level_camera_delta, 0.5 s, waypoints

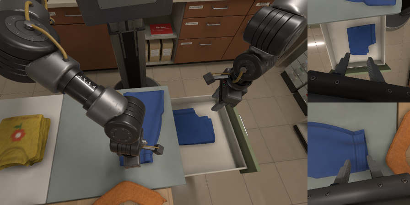R -56 611 100, 0 100 0, 12 0 -99, 42. L 237 500 265, -9 100 -1, 22 3 97, 44. Base. Camera 1523, 2 89 46, 100 -3 0

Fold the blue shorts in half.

R499541507500500500500 L500500500 B500500500
